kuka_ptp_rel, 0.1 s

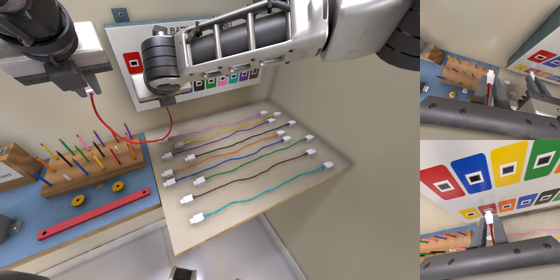R joints 112 -8 -107 87 62 -52 81, 488 202 169, 64 42 -64, 55 -84 0, 15. L joints 147 60 -119 135 -90 98 -77, 369 286 243, 46 37 -81, 61 -79 -1, 15. Torso joints 371. Base. Head 9 46. Camera 120 12 396, 69 11 -71, 15 -99 0

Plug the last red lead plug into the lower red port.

R: PTP_REL {A1 -0.54, A2 -0.78, A3 -0.01, A4 -2.08, A5 0.68, A6 0.48, A7 -1.45}
R: GRIP(0.0)
L: PTP_REL {A1 -0.12, A2 0.17, A3 -0.14, A4 -0.14, A5 -0.22, A6 -0.11, A7 -0.24}
L: GRIP(0.0)
